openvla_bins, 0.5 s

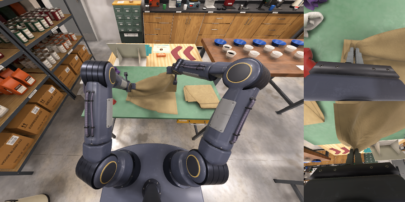R 159 -227 794, 0 -15 99, -100 0 0, 4. L -183 -121 892, 0 -6 100, 100 0 0, 5. Base. Head 0 55. Camera 1592, 0 -57 -82

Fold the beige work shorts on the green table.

128 91 145 170 128 128 0 128 107 131 157 129 129 6 128 128 128 128 128
